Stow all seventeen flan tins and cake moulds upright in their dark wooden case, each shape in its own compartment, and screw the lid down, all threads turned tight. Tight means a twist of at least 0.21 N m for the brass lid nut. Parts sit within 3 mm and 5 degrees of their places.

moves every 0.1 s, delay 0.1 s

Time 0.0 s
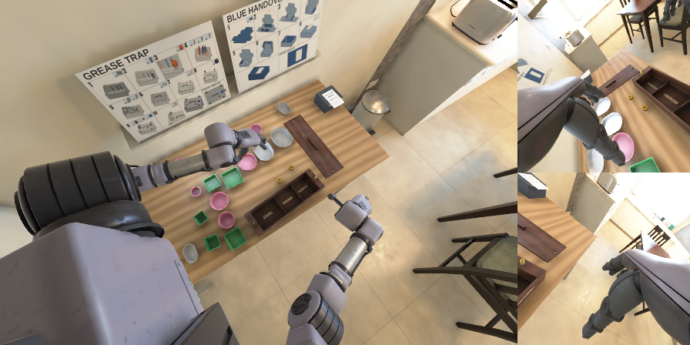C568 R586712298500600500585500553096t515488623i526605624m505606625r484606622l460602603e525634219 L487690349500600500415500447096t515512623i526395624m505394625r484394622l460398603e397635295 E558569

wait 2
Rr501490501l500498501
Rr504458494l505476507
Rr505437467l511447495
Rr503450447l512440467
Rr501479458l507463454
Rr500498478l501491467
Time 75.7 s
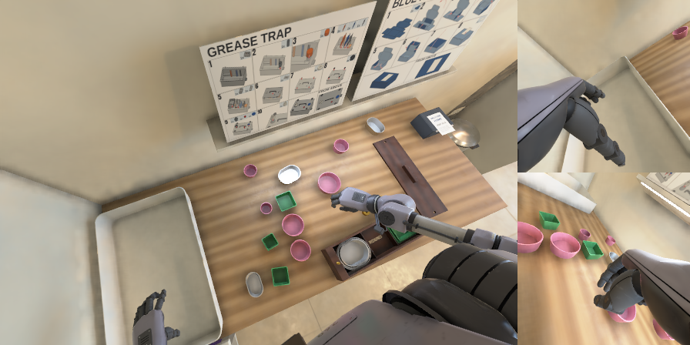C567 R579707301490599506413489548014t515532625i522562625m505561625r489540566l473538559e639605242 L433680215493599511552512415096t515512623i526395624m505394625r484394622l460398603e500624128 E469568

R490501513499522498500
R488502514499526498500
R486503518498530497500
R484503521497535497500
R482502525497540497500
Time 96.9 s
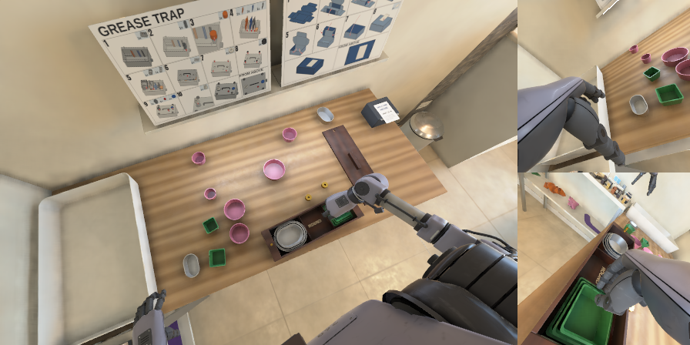C567 R574718294503600500410503457012t515533624i522560625m505559624r488542558l472539553e624626247 L432683214493599511551512415096t515512623i526395624m505394625r484394622l460398603e499627128 E469568

R500489501r500499505l500499504
R498480502500501500500t500500501m500501500r500499504l500499504
R489478509500502500500
R477481517500504500500
R463487528500506499500
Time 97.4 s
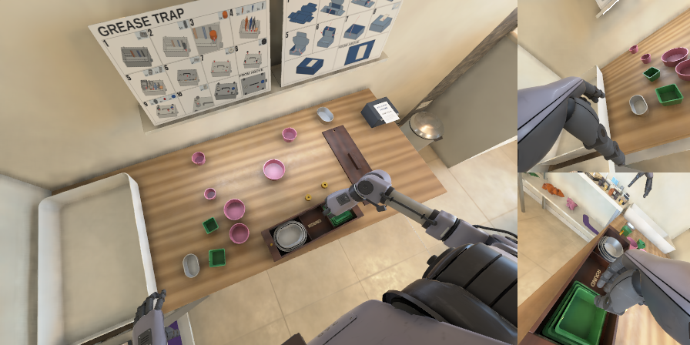C567 R572712295504600500409503458014t514532625i522561625m505561625r489540565l473538559e628622250 L432684214494599511551512415096t515512623i526395624m505394625r484394622l460398603e499627128 E469568

R454491535501509499500
R449496539501511499500
R449498539501513498500
R450499539501514498500
R451499538501515497500
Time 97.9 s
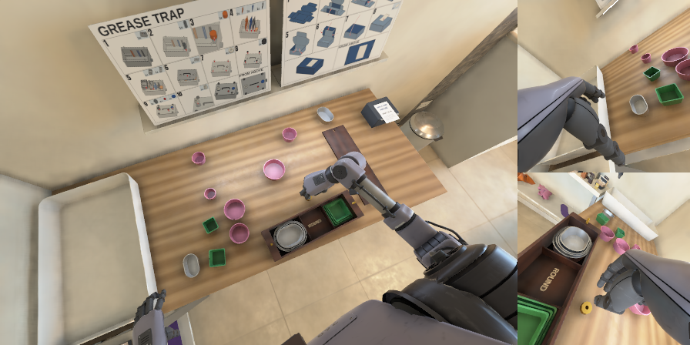C567 R547707315506600500403506477014t514532625i522561625m505561625r489540566l473538559e600643255 L432683215493599510551512415096t515512623i526395624m505394625r484394622l460398603e499627128 E469568

R450500539502515497500
R450500538502514497500
R450501539501514498500
R450502539501513498500
R452506538501510498500
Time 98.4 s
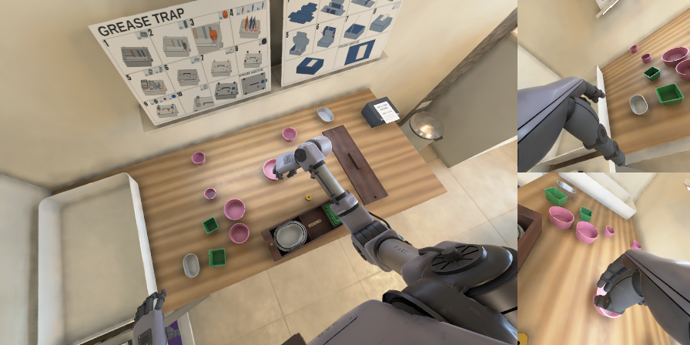C567 R523707334510600499400510501014t514532625i522561625m505561625r489540566l473538559e572650263 L432683214493599510551512415096t515512623i526395624m505394625r484394622l460398603e499627128 E469568

R456511534501508498500
R471514523502505499500
R484515512502503499500
R494513505501502499500
R498507503
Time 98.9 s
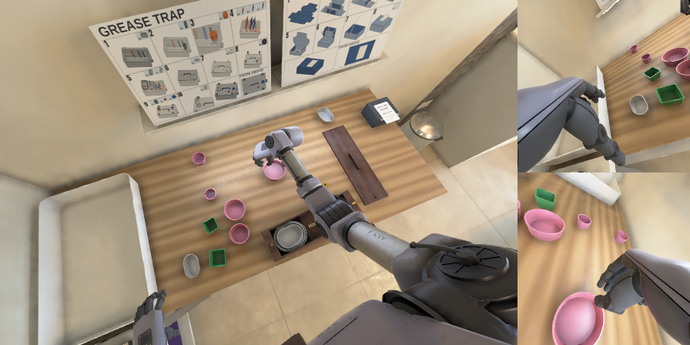C567 R505713348512599498402512514014t514532625i522561625m505561625r489540566l473538559e550645275 L432684214493599511551512415096t515512623i526395624m505394625r484394622l460398603e499627128 E469568

hold
hold
hold
hold
R501507500
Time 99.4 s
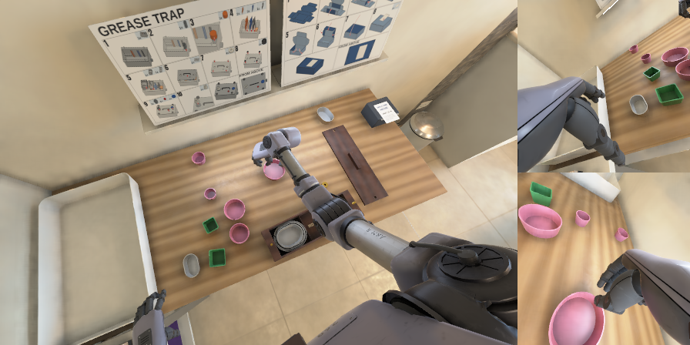C567 R504714349512599498402512515014t514532625i522561625m505561625r489540566l473538559e549645276 L432683214493599511551512415096t515512623i526395624m505394625r484394622l460398603e499627128 E469568

R501514499
R501519499
R500519500
R500517500
R500512500
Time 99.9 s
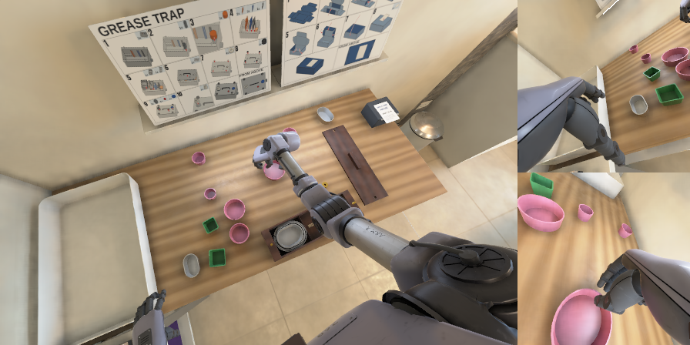C567 R504722349512599498402512515014t514532625i522561625m505561625r489540566l473538559e547643279 L432683214493599511551512415096t515512623i526395624m505394625r484394622l460398603e499627128 E469568

R500507500
hold
hold
hold
hold
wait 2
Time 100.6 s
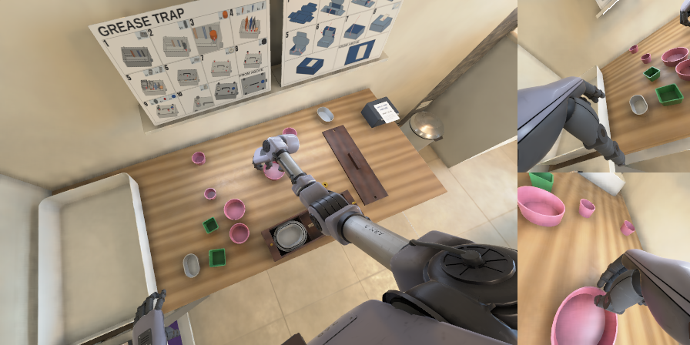C567 R504725349512599498402512515014t514532625i522561625m505561625r489540566l473538559e546643279 L432683214493599511551512415096t515512623i526395624m505394625r484394622l460398603e499627128 E469568

R499500501
hold
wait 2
Rt501503500i500498500m500498500
R500500500t501506500i499495500m500495500
Rt500506500i499494500
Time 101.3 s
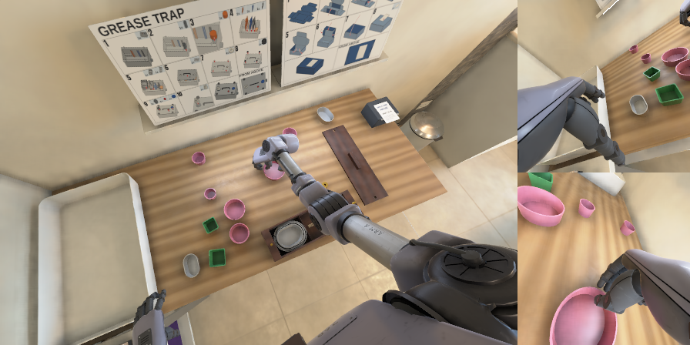C567 R504725349512599498402512515010t515535625i522559626m505559625r489540566l473538559e546642279 L432683214493599511551512415096t515512623i526395624m505394625r484394622l460398603e499627128 E469568

Rt500506500i499494500m500495500
Rt500506500i499494500m500495500
Rm500495500
Rt501509497i500495498m500497499
Rt503525489i499487494m500491494r500500498l500500498
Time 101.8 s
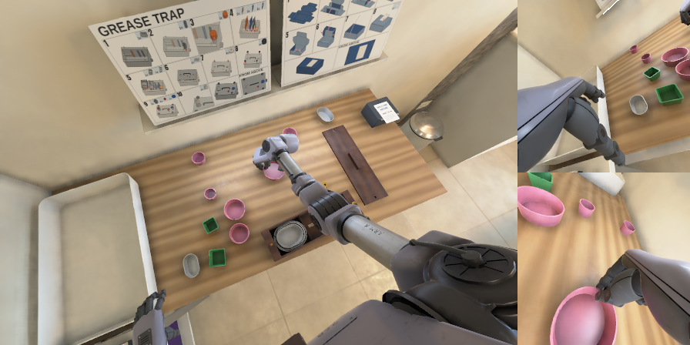C567 R504725349512599498402512515000t515539626i521554626m505553626r489540566l473538559e546642279 L432683214493599511551512415096t515512623i526395624m505394625r484394622l460398603e499627128 E469568

Rt505538479i498480490m500485490r500500497
Rt506540476i498478489m500483489r500500497l500500497
Ri498477488m500482489r500500497
Ri498476488r500500497l500500498
R500498500l500500498
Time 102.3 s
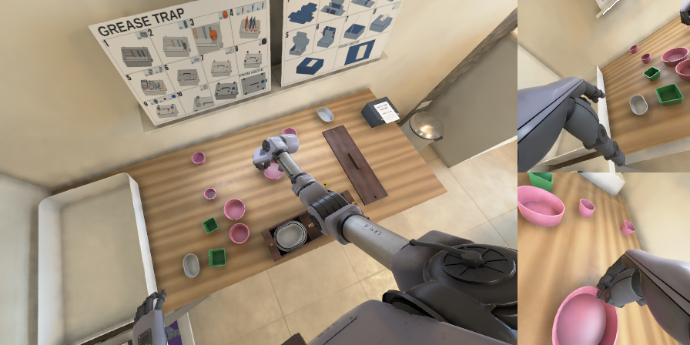C567 R504725349512599498402512515000t514542624i521553626m505553625r489540561l473538556e546642279 L432683214493599511551512415096t515512623i526395624m505394625r484394622l460398603e499627128 E469568

R501487499r500501497l500500498
R502475497
R507464490500499500500r500501497l500501498
R513459481
R523462468499498500500
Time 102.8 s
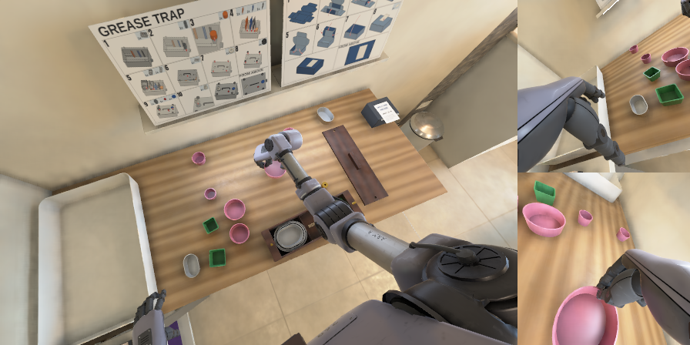C567 R506713346512599499402512514000t514542624i521554626m505553625r488541557l473539553e550646274 L432683215494599511551512415096t515512623i526395624m505394625r484394622l460398603e499627128 E469568

R530472458r500501499l500501498
R534483451499498499500
R535492448499498499500
R536498448498497499500
R536500449
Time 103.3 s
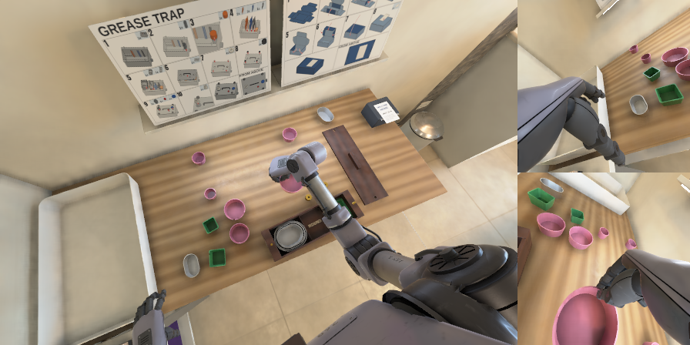C567 R522702323513599500401513511000t514542624i521554626m505553625r488542556l472540551e570652253 L432683214494599511551512415096t515512623i526395624m505394625r484394622l460398603e499627128 E469568

R536501449499498500500
R537502447499498500500
R534503451499498500500
R530504457
R523505467499499500500
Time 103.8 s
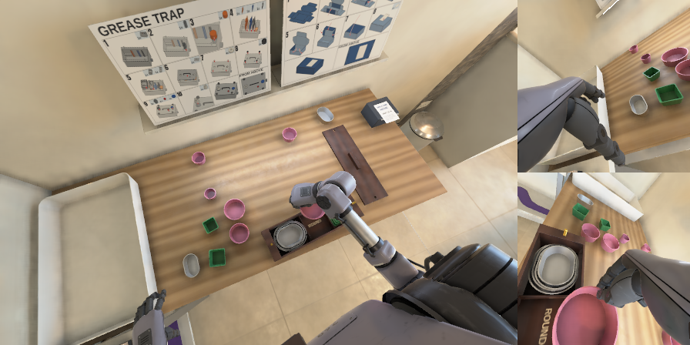C568 R540703297513599499401513507000t514542624i521554626m505553625r488542556l472540551e596646231 L432683215494599511551512415096t515512623i526395624m505394625r484394622l460398603e498627128 E469568

R515506479
R507504491
R503502496
hold
R500500499
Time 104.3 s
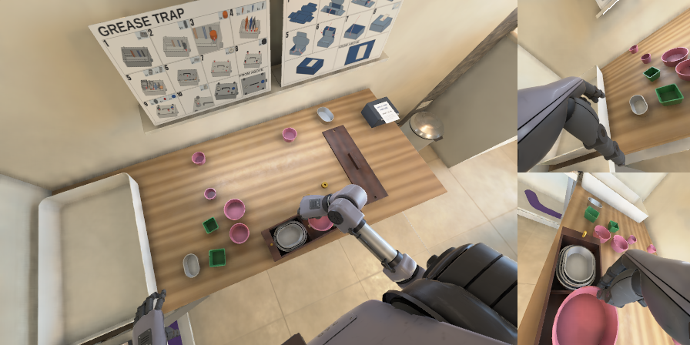C567 R546704289513599499401513506000t514542624i521554626m505553625r488542556l472540551e605640223 L432683214494599511551512415096t515512623i526395624m505394625r484394622l460398603e499627128 E469568

hold
hold
Rt508538477i498475487r500501500l500501500
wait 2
R501507499500500504500
R503514497499500508500
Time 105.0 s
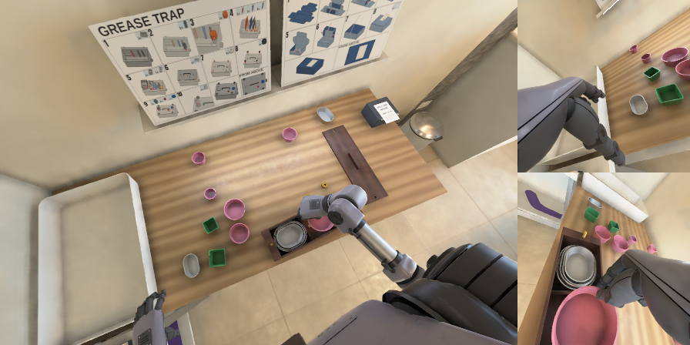C567 R546705289512599499401512506000t515542624i521554626m505553625r488543556l472541551e605640223 L432683214493599511551512415096t515512623i526395624m505394625r484394622l460398603e499627128 E469568

R505519497499500507500
R503522499500500505500
R500523499
R500522500
R500518500501500501500
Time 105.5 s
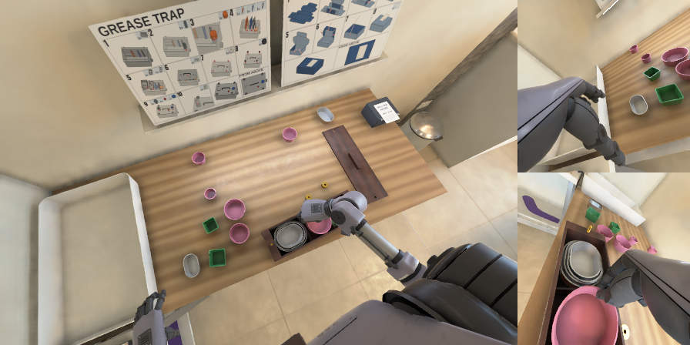C567 R547717287503600498400503506000t515542624i521554626m505553625r488543556l472541551e606640224 L432683214493599511551512415096t515512623i526395624m505394625r484394622l460398603e499627128 E469568

R500514500
R500507500500500500500
hold
R500500500
hold
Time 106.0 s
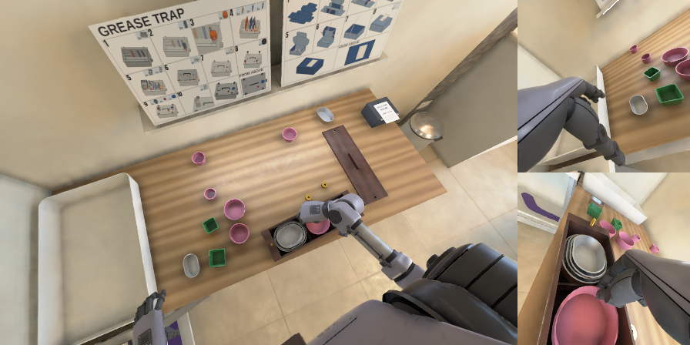C567 R547721288502600498400503506000t515542624i521553626m505553625r488543556l472541551e605641224 L432684214493599511551512415096t515512623i526395624m505394625r484394622l460398603e499627128 E469568

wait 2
Rt503521491i499487494m500491495
Rt500501500i500499500m500499500
Rt500499500i500501500m500501500
Ri500501500
Rt500501499i500502500m500501499
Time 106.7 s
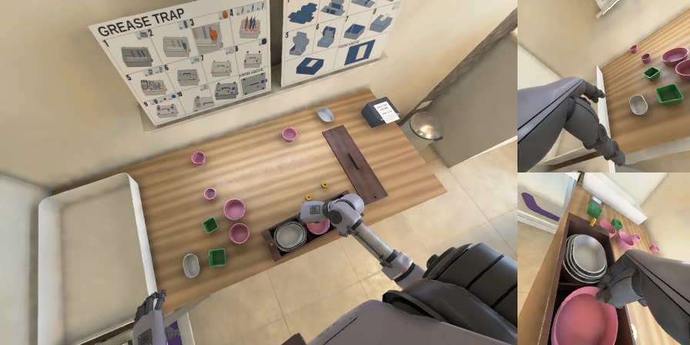C567 R547720288503600498400503506000t515539625i521554626m505554625r488543556l472541551e605641224 L432684214493599511551512415096t515512623i526395624m505394625r484394622l460398603e499627128 E469568

Rt500500499i500502500m500501500
Rt500496499i501506500m500505500
Rt500492499i501510499m500508500r500498504l500498504
Ri501510500r500499505l500499504
Rt500496501i501508500m500504501r500499505l500499504
R499494501i500505501m500503502r500499505l500499504
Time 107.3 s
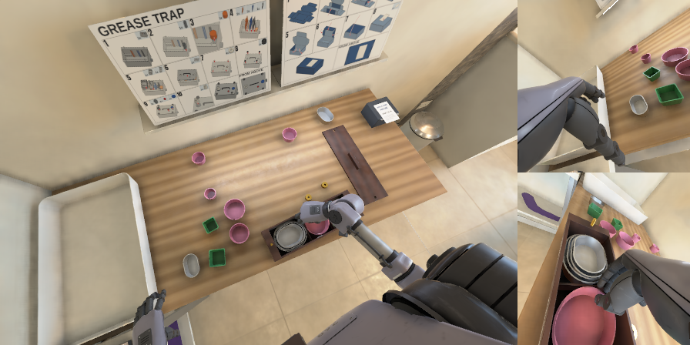C567 R547720287503600498400503506014t515532624i522562624m505561624r488542560l473539555e605641224 L432684214494599511551512415096t515512623i526395624m505394625r484394622l460398603e499627128 E469568

R498482501r500499504l500499504
R501475505500501500500t500501500i500499501m500502501r500499504l500499503
R506476511500503501500i500496500m500500499r500499502
R511481524500506502500m500499500
R516487538500509503500m500498500
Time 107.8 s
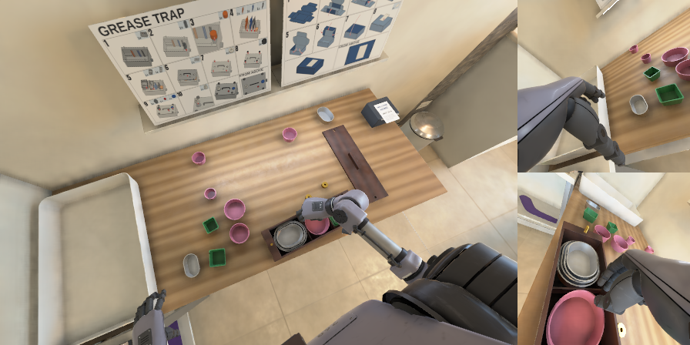C568 R548712290502600498400502508017t515532625i522564626m505563626r489540566l473538559e611637226 L432683214494599511551512415096t515512623i526395624m505394625r484394622l460398603e499627128 E469568

R520491548501513504500i500499500m500499500
R522495553502516505500
R522498552502518506500
R522499551503520506500
R522500550504521506500
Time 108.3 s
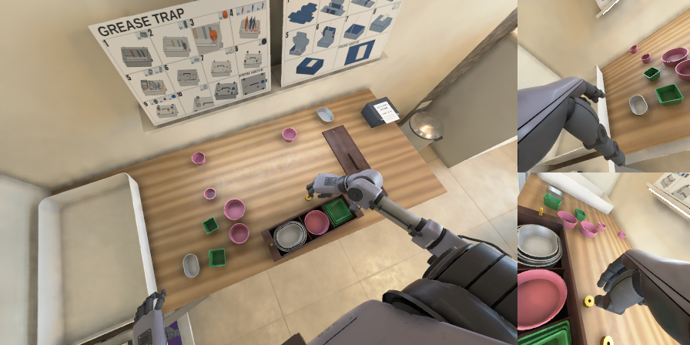C567 R559707317493600501407493535014t515532624i522562625m505562625r489540566l473538559e624627248 L432683214494599511551512415096t515512623i526395624m505394625r484394622l460398603e499627128 E469568

R522501550505522506500
R521501550505523506500
R521501550506523506500
R522502551506521505500
R523504552506519503500
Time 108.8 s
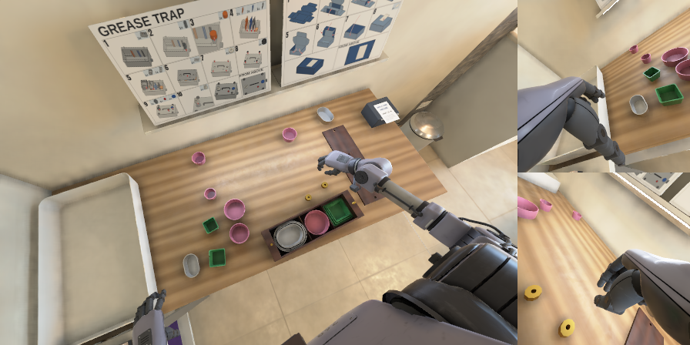C567 R568707341485598512427481565014t515532624i522562625m505562625r489540566l473538559e622627254 L432683214493599511551512415096t515512623i526395624m505394625r484394622l460398603e499627128 E469568

R522506552505517502500
R520510549504514502500
R516514540503511501500
R510518526503507501500
R505517512502504500500
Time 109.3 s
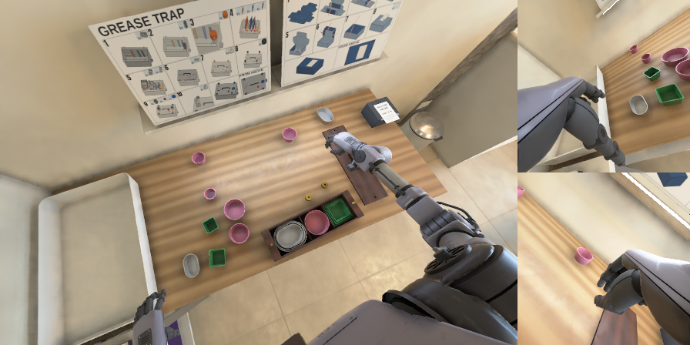C567 R579710367484596523448472581014t515532624i522562625m505562625r489540566l473538559e611633266 L432683215493599511551512415096t515512623i526395624m505394625r484394622l460398603e499627128 E469568

hold
R500503500
hold
hold
R500500500
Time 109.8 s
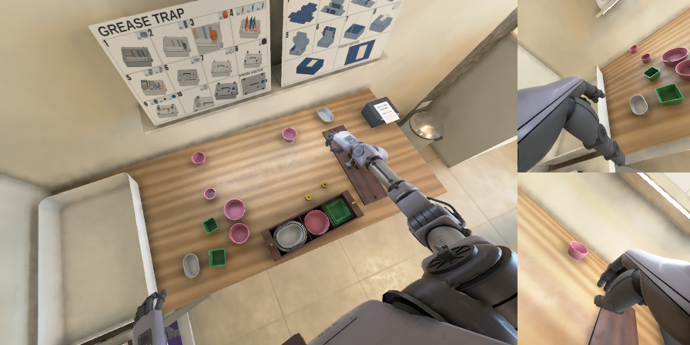C567 R581715370485596525451471582014t515532624i522562625m505562625r489540566l473538559e607635269 L432683214493599511551512415096t515512623i526395624m505394625r484394622l460398603e499627128 E469568

B501500500
B506495500
B516485500
B527474500
B537466499
B543461499
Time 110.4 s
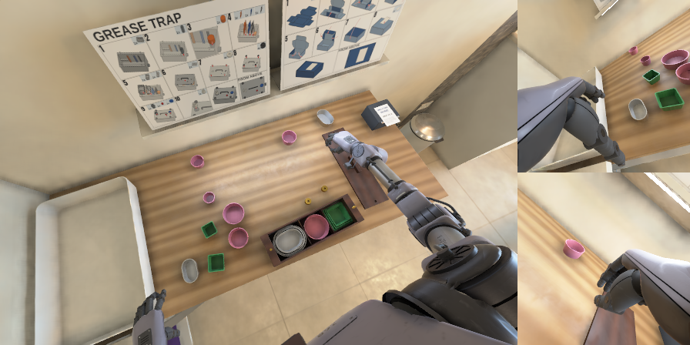C568 R585715374485596525452471583014t515532624i522562625m505562625r489540566l473538559e611635275 L435684219494599511551512415096t515512623i526395624m505394625r484394622l460398603e501627135 E469568

B545459499
B542461500
B537465500
B528474500
B517484500
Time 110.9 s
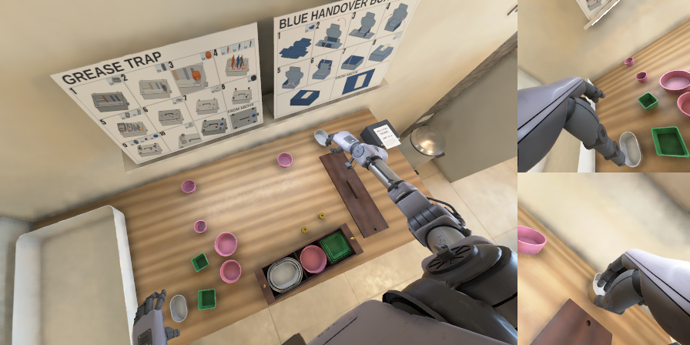C567 R584715372485596525451470582014t515532624i522562625m505562625r489540566l473538559e610636270 L436685216494599511551513415096t515512623i526395624m505394625r484394622l460398603e502628129 E469568

hold
hold
hold
hold
hold
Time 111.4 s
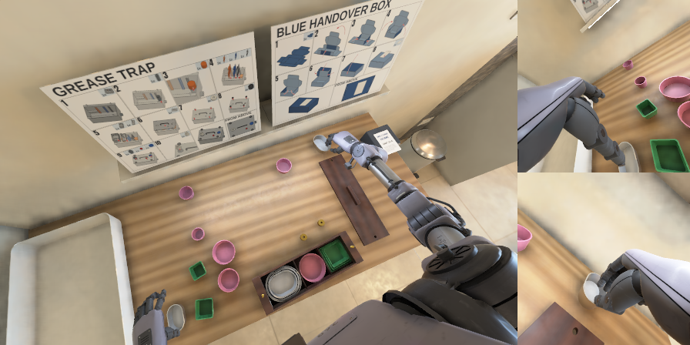C567 R581712373485596525451471582014t515532624i522562625m505562625r489540566l473538559e608632272 L434681216493599510552512415096t515512623i526395624m505394625r484394622l460398603e501624130 E469568

hold
hold
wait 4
R500501500
R501507501
R502514502500499500500
